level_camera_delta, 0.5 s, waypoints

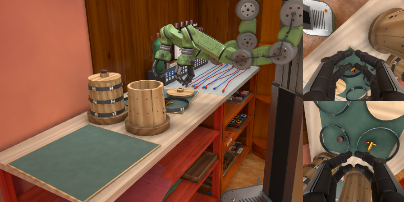R 25 454 1706, -24 97 -6, 95 22 -21, 4, tips 18 -10 147, 18 10 146, -18 10 147, -18 -10 146. L 150 449 1527, -13 99 -4, -94 -14 -30, 5, tips 19 10 146, 18 -10 147, -18 -10 146, -18 10 146. Base. Camera 643, -2 34 94, 100 5 0

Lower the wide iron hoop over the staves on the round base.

R499500499500500500501t500500500i500500500m500501500r500500500 L500500499500500500499t500500500i500500499m500500500r500500500 B492460541
